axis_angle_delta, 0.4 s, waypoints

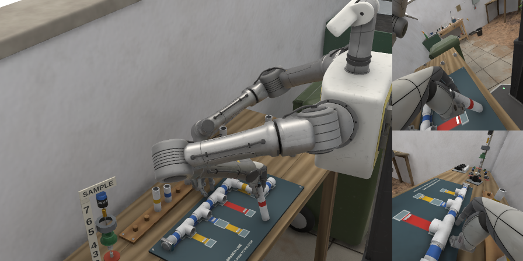R 537 -18 41, -41 5 -91, 14 99 0, 16, tips 15 28 134, 17 74 135, 7 47 80, -11 43 72. L 324 8 125, -13 2 -99, 13 99 0, 11, tips 15 -32 134, 17 -69 135, 7 -49 68, -11 -47 60. Base. Camera -135 1336 1245, 40 -75 -52, -89 -45 -4

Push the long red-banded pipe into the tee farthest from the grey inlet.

right position: -0.4 -0.1 -0.9; rotation: 0.28 -0.86 -0.42 0.3; gripper: 1.7; thumb: 0.0 0.0 0.0; index: 0.0 0.0 0.0; middle: 0.0 0.0 0.0; ring: 0.0 0.0 0.0
left position: 4.8 -0.7 -2.0; rotation: -0.24 0.02 -0.97 0.5; gripper: 0.0; thumb: -0.1 -0.8 -0.2; index: 0.1 0.8 -0.2; middle: 0.0 0.1 0.0; ring: 0.0 0.0 0.0
base: 0.0 0.0 0.0
